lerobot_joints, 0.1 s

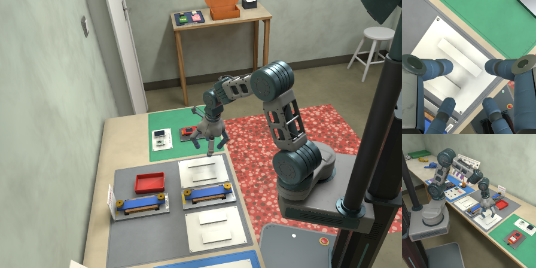R joints -67 99 18 112 -3 40 131, 477 -53 115, 18 -7 -98, -93 -33 -15, 69, tips 0 -44 158, 44 0 158, 0 44 157, -44 0 157. Torso joints 575. Base. Camera 147 935 1004, 27 -74 -62, -96 -28 -8
{"j1.pos": -66.8, "j2.pos": 99.0, "j3.pos": 17.7, "j4.pos": 111.6, "j5.pos": -2.7, "j6.pos": 39.7, "j7.pos": 130.7, "grip.pos": 43, "thumb_x.pos": 0.0, "thumb_y.pos": -44.3, "thumb_z.pos": 157.5, "index_x.pos": 44.2, "index_y.pos": 0.0, "index_z.pos": 157.6, "middle_x.pos": 0.0, "middle_y.pos": 43.8, "middle_z.pos": 157.2, "ring_x.pos": -44.1, "ring_y.pos": 0.0, "ring_z.pos": 157.3, "t1.pos": 575.2, "forward.pos": 0.0, "left.pos": 0.0, "turn_left.pos": 0.0}

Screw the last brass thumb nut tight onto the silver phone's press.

{"j1.pos": -61.2, "j2.pos": 97.5, "j3.pos": 20.7, "j4.pos": 106.2, "j5.pos": -5.3, "j6.pos": 38.8, "j7.pos": 125.4, "grip.pos": 43, "thumb_x.pos": 0.0, "thumb_y.pos": -44.6, "thumb_z.pos": 157.5, "index_x.pos": 43.8, "index_y.pos": 0.0, "index_z.pos": 157.4, "middle_x.pos": 0.0, "middle_y.pos": 44.0, "middle_z.pos": 156.9, "ring_x.pos": -44.0, "ring_y.pos": 0.0, "ring_z.pos": 157.1, "t1.pos": 575.2, "forward.pos": 0.0, "left.pos": 0.0, "turn_left.pos": 0.0}
